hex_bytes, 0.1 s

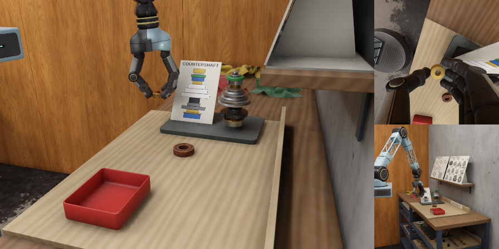R -91 253 921, 8 100 1, 100 -8 3, 33, tips 0 -26 175, 30 19 177, 0 30 179, -30 21 177. Camera 373, -1 37 93, 100 2 0

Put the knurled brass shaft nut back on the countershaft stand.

7968E476B7F7828779E10800800800800800800800800800800800800
